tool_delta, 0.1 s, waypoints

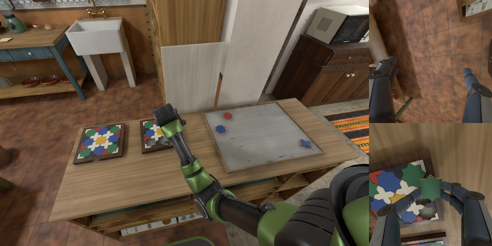R -76 630 478, 1 100 -2, 10 -2 -100, 37, tips 0 -27 144, 12 28 146, -12 27 146. L -508 849 -51, -44 90 4, 89 44 -9, 126, tips 0 75 145, 12 -74 147, -12 -74 146. Base. Head -12 47. Camera 1499, 0 73 68, 100 0 0

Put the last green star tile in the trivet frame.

R411481504500499486485t500511497i500489497m500490497 L500500500501501500499t500500500i500500499m500500500 B500500500 E501500
